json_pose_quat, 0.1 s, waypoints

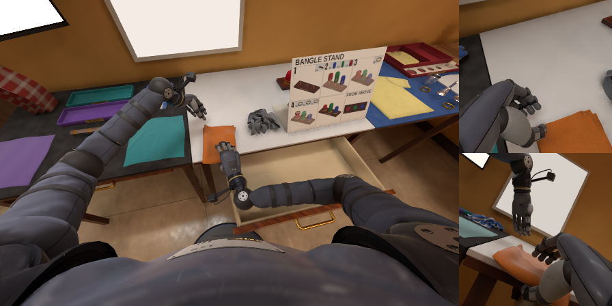R 460 22 789, 71 32 -62, 64 6 76, 53, tips 15 13 124, 21 81 126, 4 81 125, -13 81 122, -27 77 109. L 632 85 853, -18 -51 -84, -97 -4 24, 25, tips 15 -27 124, 21 -67 125, 4 -67 125, -13 -67 121, -27 -70 109. Base. Head -3 58. Camera 119 -4 1344, 53 -3 -85, -5 -100 0
{"right": {"position": [0.460, 0.022, 0.789], "rotation": [0.195, 0.567, 0.700, 0.388], "gripper": 0.053, "thumb": [0.015, 0.013, 0.124], "index": [0.021, 0.081, 0.126], "middle": [0.004, 0.081, 0.125], "ring": [-0.013, 0.081, 0.122], "little": [-0.027, 0.077, 0.109]}, "left": {"position": [0.632, 0.085, 0.853], "rotation": [0.262, 0.715, -0.640, 0.105], "gripper": 0.025, "thumb": [0.015, -0.027, 0.124], "index": [0.021, -0.067, 0.125], "middle": [0.004, -0.067, 0.125], "ring": [-0.013, -0.067, 0.121], "little": [-0.027, -0.070, 0.109]}, "base": [0.000, 0.000, 0.000], "head": [-0.054, 1.012]}

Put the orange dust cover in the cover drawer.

{"right": {"position": [0.458, 0.021, 0.793], "rotation": [0.190, 0.569, 0.700, 0.388], "gripper": 0.045, "thumb": [0.015, 0.015, 0.124], "index": [0.021, 0.079, 0.126], "middle": [0.004, 0.080, 0.125], "ring": [-0.013, 0.075, 0.122], "little": [-0.027, 0.078, 0.109]}, "left": {"position": [0.633, 0.085, 0.853], "rotation": [0.265, 0.715, -0.638, 0.101], "thumb": [0.015, -0.026, 0.124], "little": [-0.027, -0.069, 0.109]}, "base": [-0.001, 0.000, 0.000], "head": [-0.048, 1.011]}
